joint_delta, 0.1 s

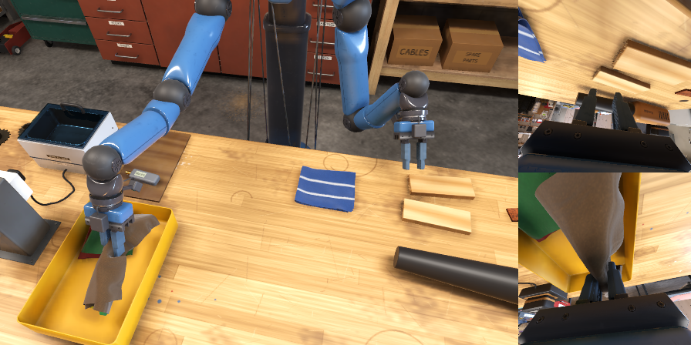R joints 7 72 39 3 -83 -1, 844 -302 1021, 46 -1 -89, 10 99 4, 16. L joints 39 12 141 21 -111 -13, 462 423 984, 70 12 -71, -17 98 0, 30. Torso joints 557. Camera 1181 131 1799, -61 -13 -78, -16 99 -4

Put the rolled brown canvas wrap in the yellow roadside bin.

R500485506500510500494 L501499500501500500500
